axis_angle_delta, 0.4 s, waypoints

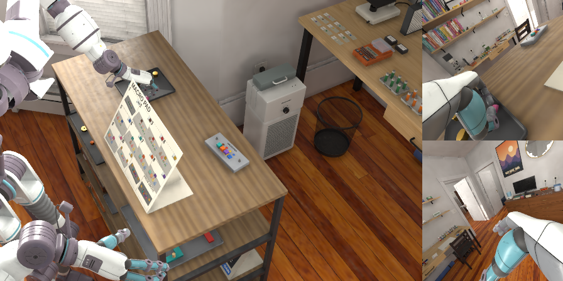R 654 -323 511, 41 70 -58, 88 -48 4, 119, tips 21 -14 152, 30 130 154, 6 130 155. L 242 645 11, 16 8 -98, -88 -45 -18, 0, tips 25 -45 131, 27 -70 134, 9 -54 89. Base. Camera 990 -926 1702, -18 63 -75, 95 30 2

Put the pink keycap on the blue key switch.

right position: -0.1 0.1 0.1; thumb: 0.0 0.0 0.0
left position: -1.7 0.6 -0.1; rotation: 0.30 0.31 -0.90 1.1; thumb: 0.0 0.3 0.1; index: 0.0 -0.2 0.0; middle: 0.0 0.1 -0.3
base: 0.0 0.0 0.0
